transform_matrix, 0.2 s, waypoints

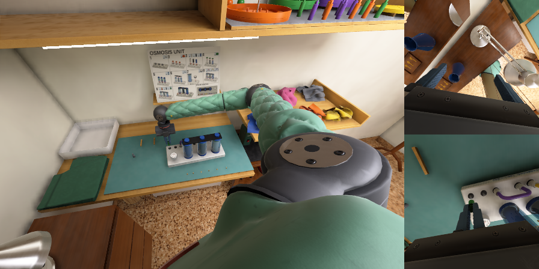R 724 -324 109, -11 5 -99, -49 -87 1, 8. L 471 496 513, 0 0 -100, 0 -100 0, 110. Base. Head -43 46. Camera 121 -53 839, 50 -47 -73, -68 -73 1
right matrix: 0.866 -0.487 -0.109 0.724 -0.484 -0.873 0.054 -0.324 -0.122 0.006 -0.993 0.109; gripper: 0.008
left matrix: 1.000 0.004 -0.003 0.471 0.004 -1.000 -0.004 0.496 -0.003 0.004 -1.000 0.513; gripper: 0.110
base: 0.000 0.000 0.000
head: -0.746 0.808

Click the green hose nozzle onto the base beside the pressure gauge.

right matrix: 0.868 -0.485 -0.107 0.724 -0.482 -0.874 0.054 -0.325 -0.119 0.005 -0.993 0.103; gripper: 0.000
left matrix: 1.000 0.003 -0.002 0.470 0.003 -1.000 -0.002 0.495 -0.002 0.002 -1.000 0.514
head: -0.730 0.802
